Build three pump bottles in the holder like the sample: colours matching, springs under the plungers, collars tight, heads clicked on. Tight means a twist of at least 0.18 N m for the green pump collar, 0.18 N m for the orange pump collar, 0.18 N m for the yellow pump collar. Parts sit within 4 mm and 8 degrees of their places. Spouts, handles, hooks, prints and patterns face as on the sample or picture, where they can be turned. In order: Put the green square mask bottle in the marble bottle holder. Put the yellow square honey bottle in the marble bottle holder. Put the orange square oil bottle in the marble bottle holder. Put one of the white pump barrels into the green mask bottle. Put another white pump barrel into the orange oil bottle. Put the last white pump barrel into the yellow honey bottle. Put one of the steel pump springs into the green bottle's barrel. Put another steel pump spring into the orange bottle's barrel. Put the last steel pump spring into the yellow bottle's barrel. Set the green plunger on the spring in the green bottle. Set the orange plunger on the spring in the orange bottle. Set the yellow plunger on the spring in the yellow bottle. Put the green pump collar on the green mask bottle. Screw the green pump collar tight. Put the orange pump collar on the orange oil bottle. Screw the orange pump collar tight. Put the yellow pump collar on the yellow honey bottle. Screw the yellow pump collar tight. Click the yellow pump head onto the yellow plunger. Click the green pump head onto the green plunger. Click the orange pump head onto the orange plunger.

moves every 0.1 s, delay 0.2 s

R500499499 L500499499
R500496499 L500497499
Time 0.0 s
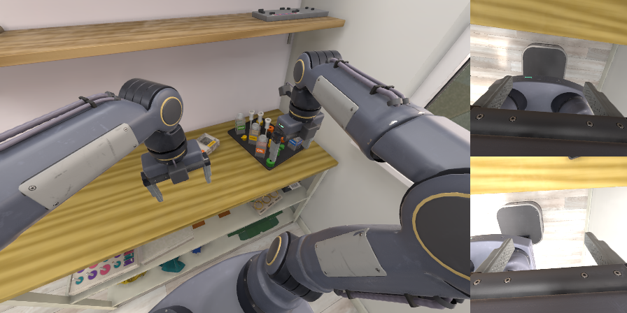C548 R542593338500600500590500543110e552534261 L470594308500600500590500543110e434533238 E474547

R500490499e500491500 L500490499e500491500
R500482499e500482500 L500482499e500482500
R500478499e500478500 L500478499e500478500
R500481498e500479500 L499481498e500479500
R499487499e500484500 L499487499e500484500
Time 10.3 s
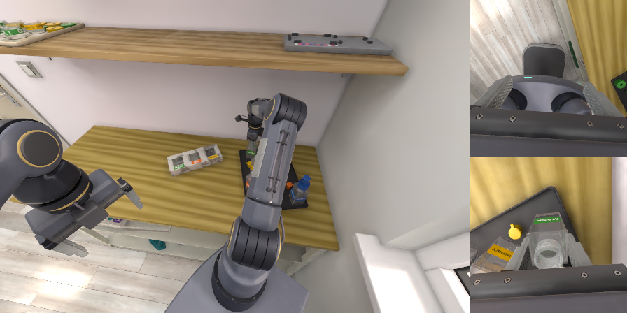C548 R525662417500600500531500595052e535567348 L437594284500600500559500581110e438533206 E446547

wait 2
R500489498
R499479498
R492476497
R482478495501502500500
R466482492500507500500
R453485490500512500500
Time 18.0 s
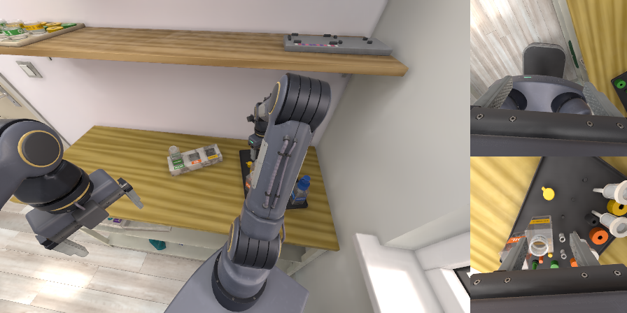C548 R529648382500600500580500560065e530542320 L437594284500600500559500581110e438533206 E446547

R499523494
R500528497
R500524499
R500515498
R500507498
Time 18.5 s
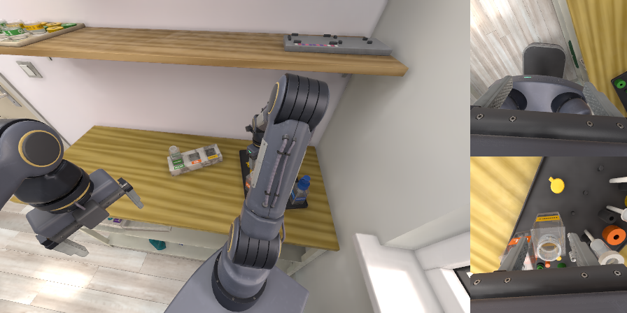C548 R528660380500600500581500559065e531545325 L437594284500600500559500581110e438533206 E446547

hold
hold
R500499499500500500483
hold
hold
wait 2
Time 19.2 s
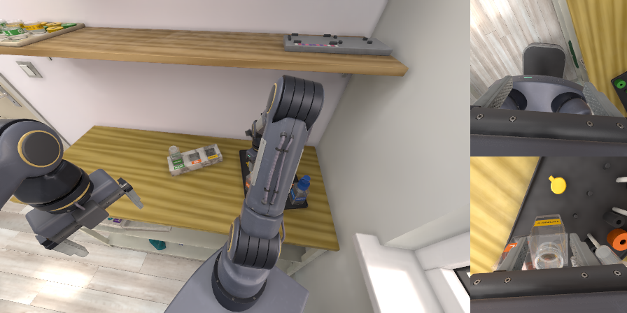C548 R528662380500600500581500559058e531546327 L437594284500600500559500581110e438533206 E446547

hold
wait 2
R500490499
R500480499
R496474504
R490474510500501500500
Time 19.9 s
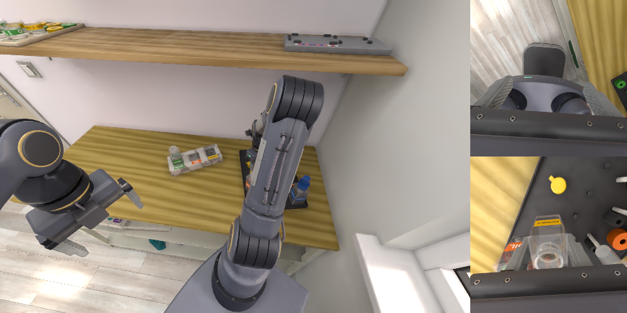C548 R528660380500600500581500559052e530545324 L437594284500600500559500581110e438533206 E446547

R481478521500503500500
R474485530500504500500e498509516
R469491536500505500500
R467495538501505500500
R462497535501505500500
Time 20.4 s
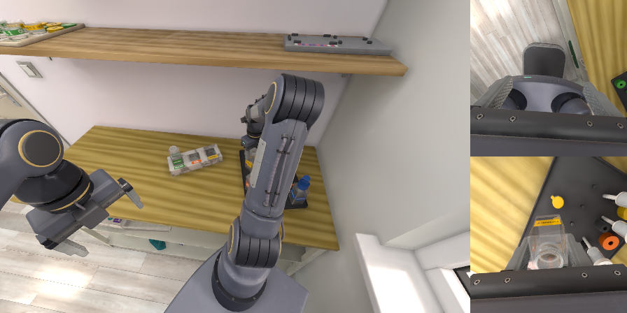C548 R517649393500600499584500554052e529547329 L437594284500600500559500581110e438533206 E446547

R459498532501505500500
R457498527501505500500
R454497522501505501500
R452497517500505501500
R450498513500505500500
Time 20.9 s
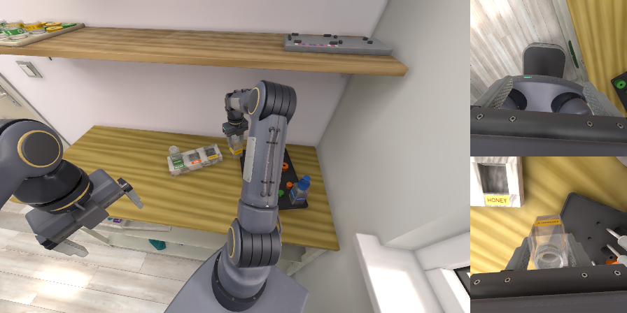C548 R497648409500600500588500547052e519557342 L437594284500600500559500581110e438533206 E446547

R451499510501505500500
R454500508501505500500
R466503506500503500500
R478505504
R489503501
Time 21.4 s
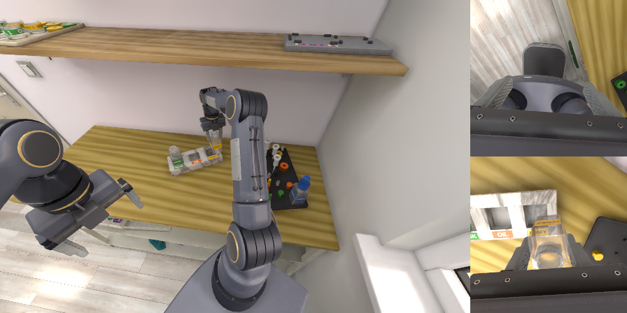C548 R472648416500600500592500538052e505566350 L437594284500600500559500581110e438533206 E446547

hold
hold
hold
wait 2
R500502499500501500500
R500506499
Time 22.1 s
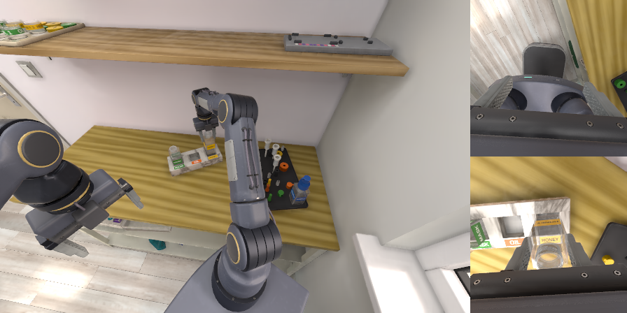C548 R468650417500600500592500538052e503567351 L437594284500600500559500581110e438533206 E446547

R501508498
R501509498
R500512498
R500514499
R500513499
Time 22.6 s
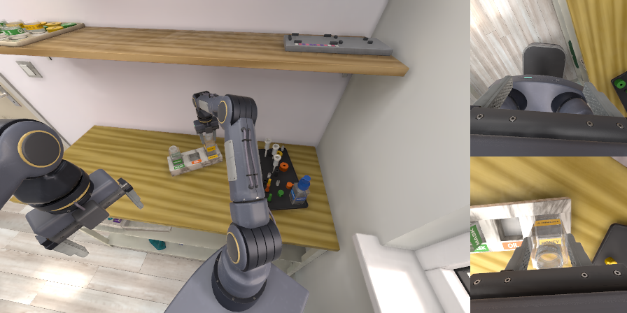C548 R467655417500600500593500537052e503569352 L437594284500600500559500581110e438533206 E446547

R500509499
R500504498
hold
hold
hold
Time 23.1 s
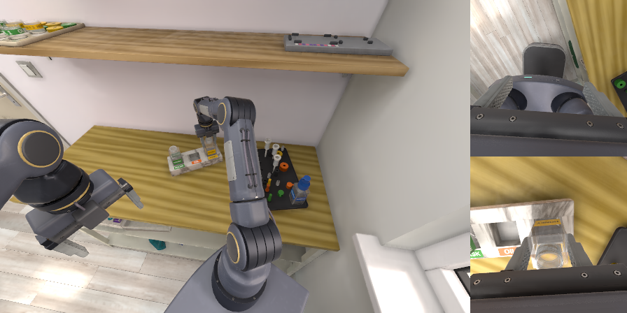C548 R467660417500600500593500537052e502570353 L437594284500600500559500581110e438533206 E446547

R500499498500500500513
hold
hold
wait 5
R501490499
R502480497
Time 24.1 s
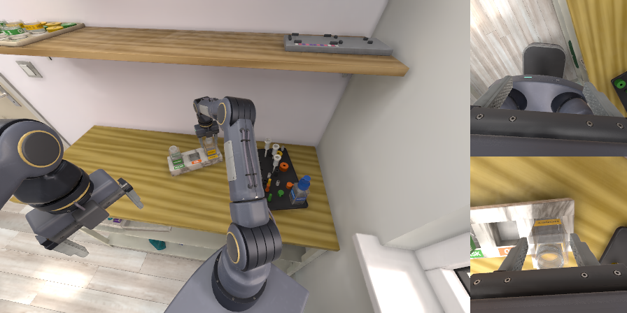C548 R467660416500600500593500537065e502570353 L437594284500600500559500581110e438533206 E446547

R505471493
R511468488500499500500
R518473481500497500500
R524480474500496500500
R531488468500494500500
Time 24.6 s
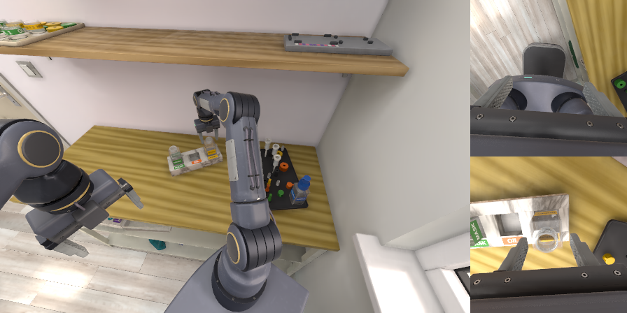C548 R472647412500600500592500539065e507561347 L437594284500600500559500581110e438533206 E446547

R536495464500494500500
R541499459500493500500
R542500457500493500500
R543500457500493500500
R543500456499493500500
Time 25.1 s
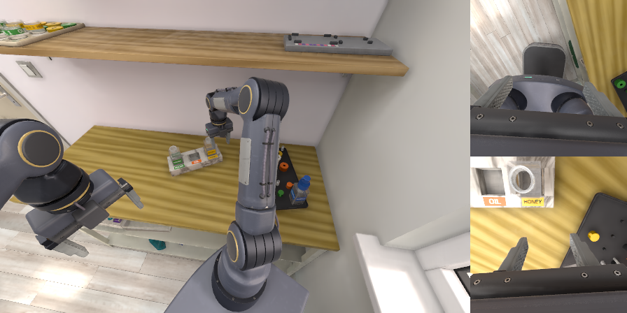C548 R489644395500600500587500549065e521547330 L437594284500600500559500581110e438533206 E446547

R545501455499493500500
R543501457500493500500
R541502459500493500500
R536503463500494499500
R527505472500496499500
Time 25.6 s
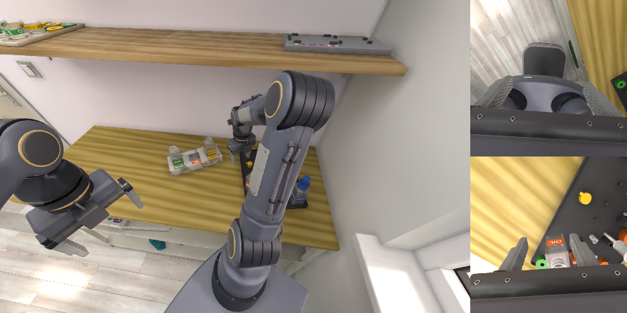C548 R512645372499600501580500560065e529538310 L437594285500600500559500581110e438533206 E446547

R517505482499498500500
R509503491499499500500
hold
hold
hold
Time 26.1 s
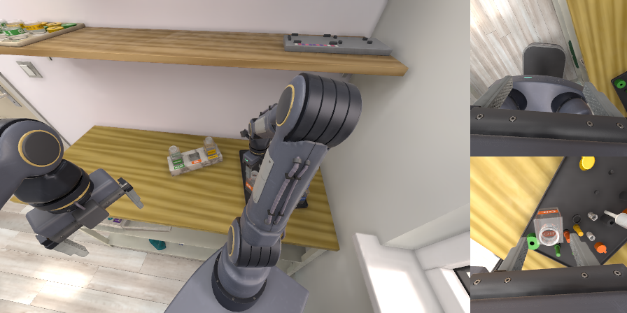C548 R523647361500600500577500564065e530536304 L437594285500600500559500581110e438533206 E446547

hold
hold
R500500499
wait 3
R500508499
R500518499
